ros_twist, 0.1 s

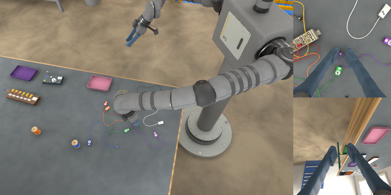R 551 -330 176, 55 -15 -82, 25 97 0, 24. L 655 124 33, -17 -6 -98, -36 93 0, 15. Camera 730 610 1016, -16 -52 -84, -95 31 -2

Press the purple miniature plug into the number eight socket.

right_twist: {linear: {x: 0.000, y: 0.000, z: 0.000}, angular: {x: 0.00, y: 0.00, z: 0.00}}
right_gripper: {position: 0.024}
left_twist: {linear: {x: 0.002, y: -0.003, z: -0.045}, angular: {x: 0.00, y: 0.00, z: 0.00}}
left_gripper: {position: 0.015}
